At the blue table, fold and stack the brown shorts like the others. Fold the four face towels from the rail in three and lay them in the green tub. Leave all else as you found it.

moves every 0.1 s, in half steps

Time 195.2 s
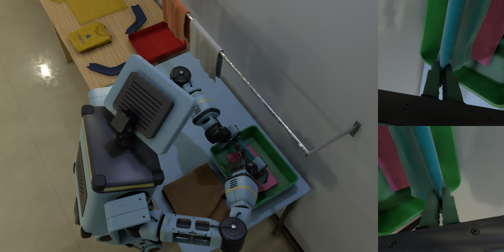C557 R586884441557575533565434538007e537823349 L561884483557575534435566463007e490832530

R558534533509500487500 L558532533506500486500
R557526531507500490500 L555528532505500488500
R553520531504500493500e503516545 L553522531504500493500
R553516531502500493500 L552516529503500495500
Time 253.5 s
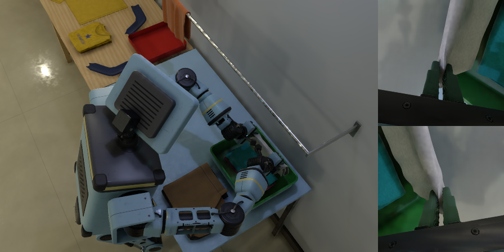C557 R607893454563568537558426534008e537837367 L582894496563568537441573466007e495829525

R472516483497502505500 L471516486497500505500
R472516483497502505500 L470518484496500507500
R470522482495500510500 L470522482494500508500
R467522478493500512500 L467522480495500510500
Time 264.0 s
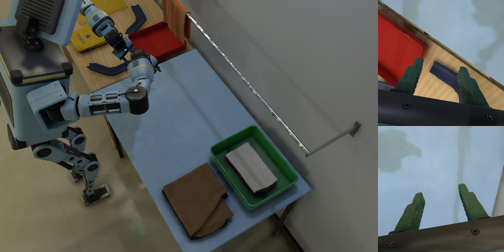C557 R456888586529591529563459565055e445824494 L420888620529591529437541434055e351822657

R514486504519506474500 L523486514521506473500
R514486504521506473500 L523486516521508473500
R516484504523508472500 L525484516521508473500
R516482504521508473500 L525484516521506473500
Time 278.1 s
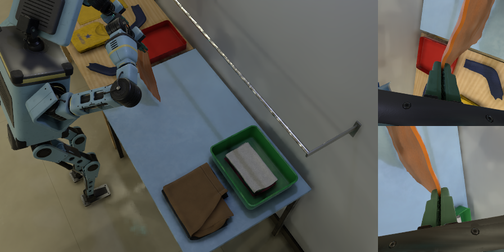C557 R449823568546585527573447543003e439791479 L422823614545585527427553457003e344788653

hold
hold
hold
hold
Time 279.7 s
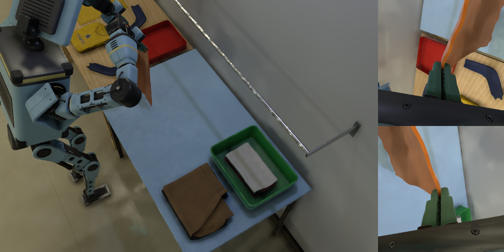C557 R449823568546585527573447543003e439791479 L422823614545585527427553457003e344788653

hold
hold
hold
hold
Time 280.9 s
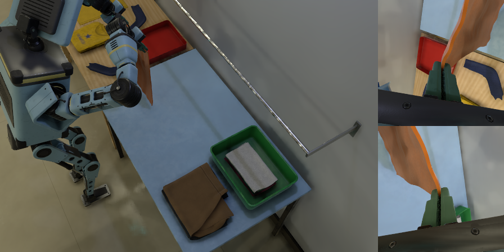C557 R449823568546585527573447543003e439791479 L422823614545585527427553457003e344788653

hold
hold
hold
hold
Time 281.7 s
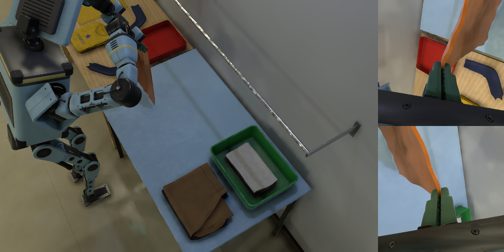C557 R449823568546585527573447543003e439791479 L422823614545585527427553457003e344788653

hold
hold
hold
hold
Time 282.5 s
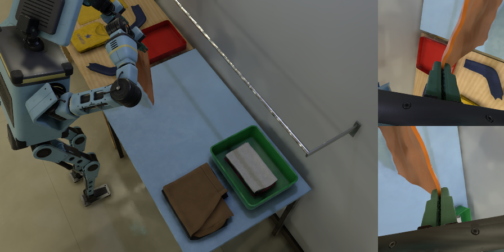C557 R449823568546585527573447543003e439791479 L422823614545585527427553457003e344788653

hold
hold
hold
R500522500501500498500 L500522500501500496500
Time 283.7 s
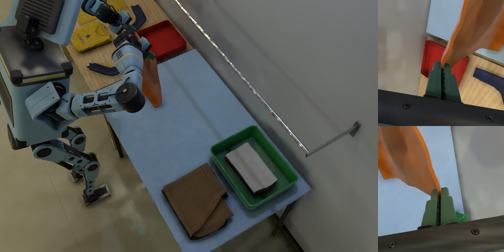C557 R459841573553579531568438540003e442800479 L431840619553579532432562460003e346797655

R535530521504500493500 L535530521504502493500
R535532519504500493500 L535534521504500493500
R533536520504500493500 L535538519502500493500
R535538519505500494500 L535538519503500495500
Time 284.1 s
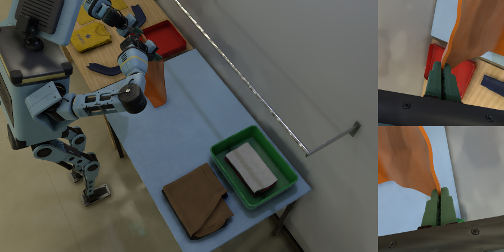C557 R466849578557575533565434538003e444805482 L439848624557575533435566462003e349803655

R535540519503500495500 L533538520505500494500e510518497
R535540519502500493500 L532540518504500493500
R533538520504500493500 L533538520504500493500
R533538520505500494500 L533538520503500495500
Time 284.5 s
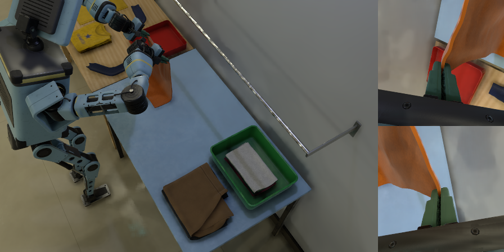C557 R473856582560572535562431537003e445811486 L446856628559572535438569463003e352808654

R533538520505500494500 L533538520503500495500
R533538520504500493500e502520514 L533540520504500493500
R533538520e501518518 L533538520504502493500
R533538520503500495500e501522518 L532540518503502495500
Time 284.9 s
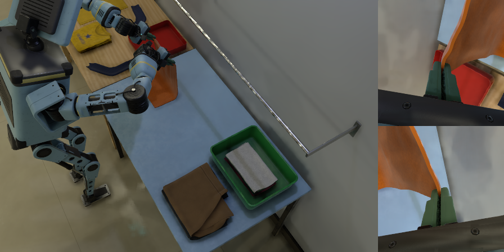C557 R481866587562569536560428535003e445816490 L454865633562569537440572465003e355814653

R532536516504500493500e501524516 L530536518503500495500
R519522509 L518522511503500495500
R505506503
hold
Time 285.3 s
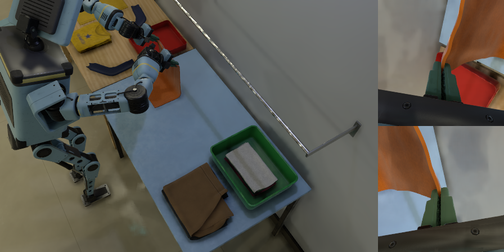C557 R485870589564567538558426534003e445819492 L457869635564567538442574466003e356818652

hold
R482502489 L482502489
R465502479 L465502479
R457500475 L455500475e485490513
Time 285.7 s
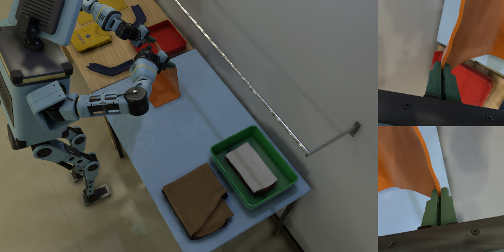C557 R479870586564567538558426534003e445819490 L452870632564567538442574466003e355818653

R455500474 L455500474e488488510
R457504475 L457504475
R457508475 L458508477
R460514478 L460514476
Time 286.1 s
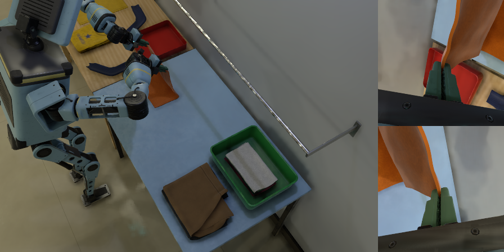C557 R470871580564567538558426534003e445819485 L443870626564567538442574466003e352816656

R463526480 L462526478499500502500
R465534479499500502500 L463534480
R465532479e500510492 L463534480
R463532480 L464532477
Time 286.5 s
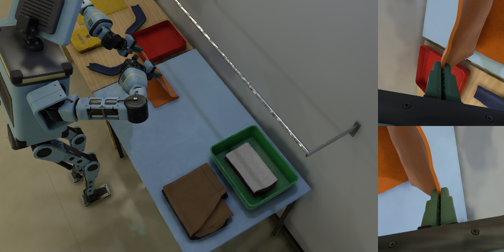C557 R462878575563568537558426534003e445822482 L434878621563568537441574466003e351820657

R463532480 L462532478e502512499
R465532479 L463532480498500501500
R465532479500500500500 L465532479
R465536481 L467536480501500502500
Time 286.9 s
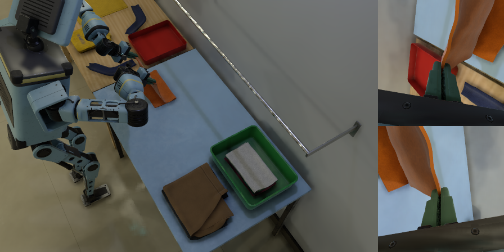C557 R454886570563568537559427534003e445827480 L426885616563568537441573465003e350823657

R468540482499500502500 L467540480
R468542482 L467542480
R470540482e498520501 L468542482
R468540482e496520501 L467542480498500501500
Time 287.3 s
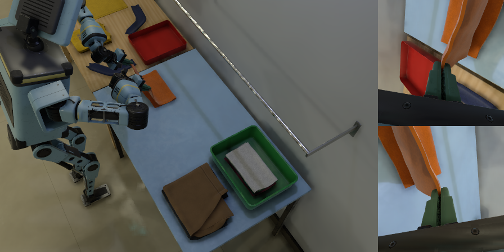C557 R447895566562569537559427535003e445832480 L419894612563569537441573466003e351830656

R468540482e496526501 L468540482
R468542482 L468540482
R469544480 L467544480501500502500
R470538482500500500500 L468540482e505524488
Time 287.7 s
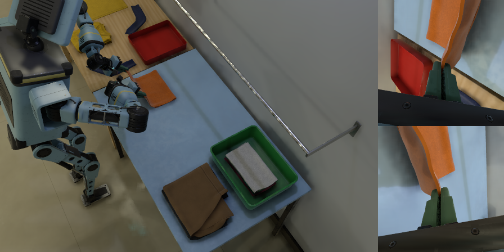C557 R440904562562569537560428535003e444839480 L412903608562569536440572465003e351837655

R468540482 L468542482
R470544484499500502500 L470542482500500500500
R473546485 L470546484499500502500
R473546485 L473546485
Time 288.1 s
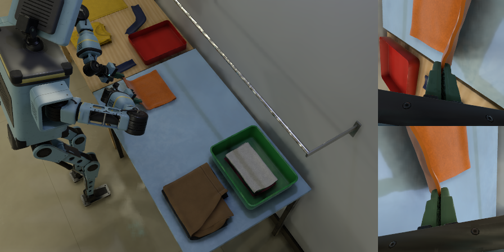C557 R434913559561570536561429536003e442845480 L406913605562570536440571465003e351843653

R473546485e492530507 L473548485
R475544484500500500500e492526507 L473546485501500502500
R477544484e490528503 L473544485
R477538486 L477538486
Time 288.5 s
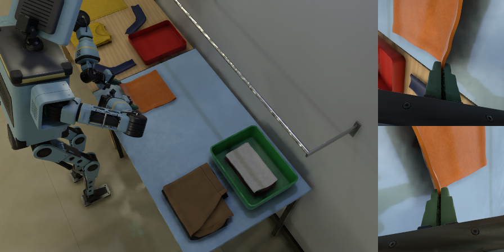C557 R428923555561570536561429536003e440852481 L400923601561571536439571465003e351851650

R481530491 L482532489e501520489
R485526492 L485526490e502516491
R487524491498500501500 L485526492e498518492
R490514495 L488516495
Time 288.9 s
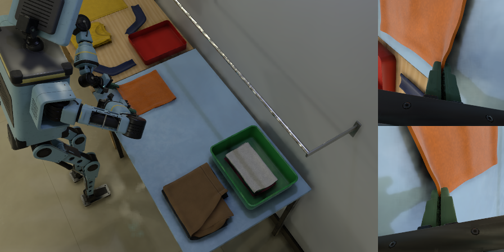C557 R425929553561571536561429536003e438857482 L397929599561571536439571465003e351856647

hold
L500500500
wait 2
R504494501500500500517 L505494503500500500517
R507490502 L510490505
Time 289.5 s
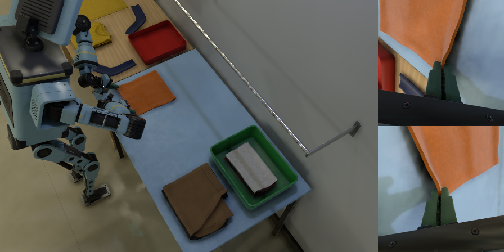C557 R425929553561571536561429536009e438857482 L397929599561571536439571464006e351856647

R505492503 L507492504
R498496501 L500496500498500501500
R483490490499500504500 L483490492497500503500
R468480482496500507500 L468480482496500507500
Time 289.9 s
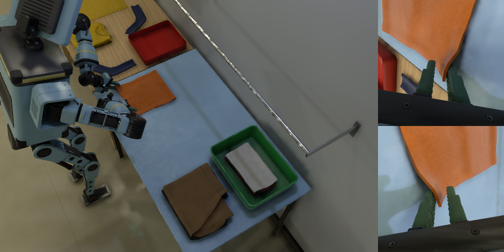C557 R424927553560572536562430536020e438856481 L396927599560572535438569464020e350855648

R462476478495500510500 L462476478495500510500
R467478480493500510510 L467476480493500510510e504488501
R493474496490500515500 L494474493492500515500e505472511
R519470515487500520515 L523472508490500522515
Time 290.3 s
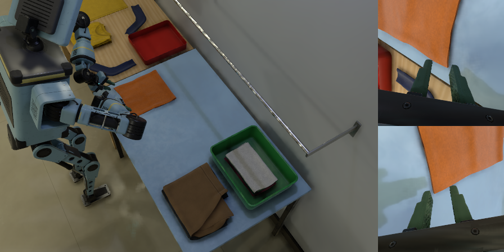C557 R417922549554578532567437540029e439853480 L390922595555577532433563461029e351852650

R531468522486500525500e519442501 L536468517486498525500
R531468522486500525508e518442503 L536466517486498523508
R530466523486500523500 L536464515486500523500
R531468522486500525505 L536468517486500525505
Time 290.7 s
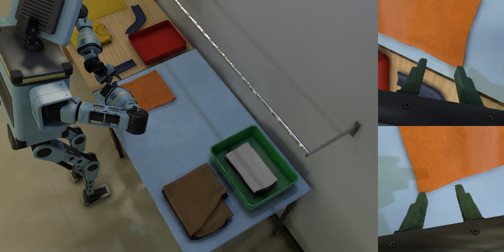C557 R425914554538590522577456546046e443841480 L398914599538590523423544454045e350841654

R543486527486500525500 L546488522486500525500
R555508530484500525505 L558506527484500525505
R558516533485500527500 L562514528484500523500
R558514535487500527505 L562514528484500523505
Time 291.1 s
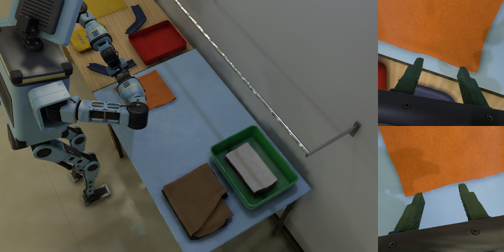C557 R435914561519597511584478550056e444836484 L410914604519597512416523451055e352838654

R558514533484500525500 L560516528484500525500
R553518531486500525506 L558518529486500525506
R538532524490500517500 L544534521490500517500
R523544514495500510500 L526546511495500510500
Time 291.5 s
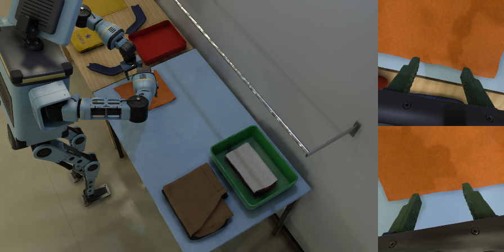C557 R446918568502600501586498551067e443839494 L422919610501600501414502449066e357841647

R510532505497500505500e495512520 L510532505
R502510501
hold
L501500502
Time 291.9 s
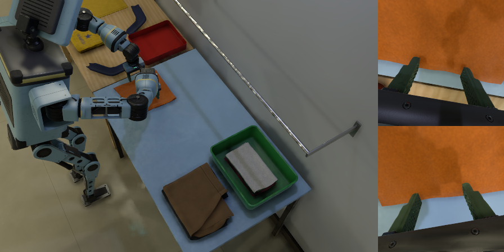C557 R448922569500600500586500551067e443840497 L423923610500600500414500449066e358844645

hold
R502502499 L500502500
R502514499501500498500 L500514500501500498500
R502526499501500496504 L500526500501500498504e502506493
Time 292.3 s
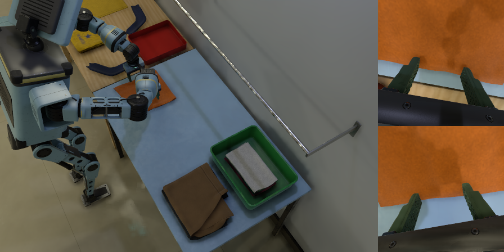C557 R448924569500600501586499551067e443841497 L423924611501600500414501449066e358845645

R504532499501500496500 L500532500501500498500
R504530501503500497500 L502530501503500495500
R502526499 L500526500
R500518500 L502516499
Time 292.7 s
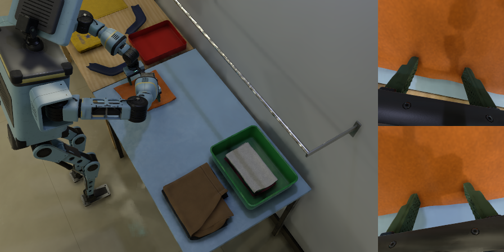C557 R449930569502600502586497551071e442844497 L423930611503600502414503449070e358847643

R500514500 L500514500
R500514500 L500514500
hold
hold
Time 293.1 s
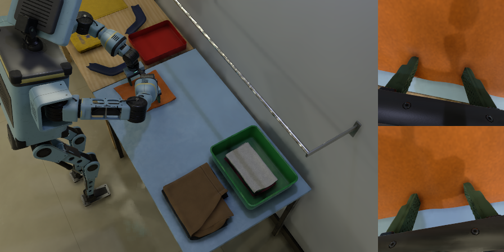C557 R448932569503600502586496551071e441845498 L424931611503600502414504449070e359848643

R500508500
hold
R500506500500500500490 L500510500500500500490
R500506500500500500490 L500510500500500500490
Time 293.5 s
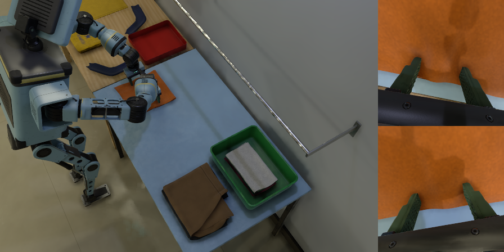C557 R448932569503600502586496551062e441845498 L424931611503600502414504449061e359848643

R500506500500500500490 L498508501500500500490
R502506499500500500490
R502506499500500500490 L499508502500500500490
R499506498500500500491 L499508502500500500490
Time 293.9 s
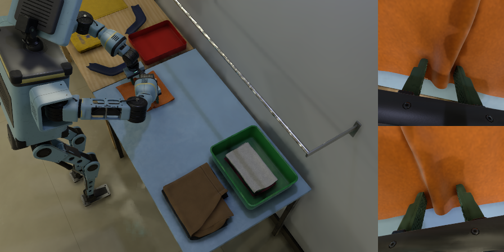C557 R449932569504600503586495551043e441845498 L424931611504600502414505449043e358848643

R499506498500500500490 L498508501500500500490
R499506498500500500490 L498508501500500500490
R499506498500500500490 L498508501502500499490
R499506498499500498492 L498508501502500499490
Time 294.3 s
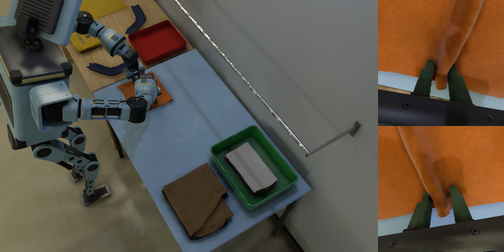C557 R449932569505600503586494551025e441845497 L424931611505600503414506449023e358848643

R499506498499500498490 L496508501500500500493
L496508501500500500500
R499508498502500499490 L498508501502500499491
L498508501502500499491
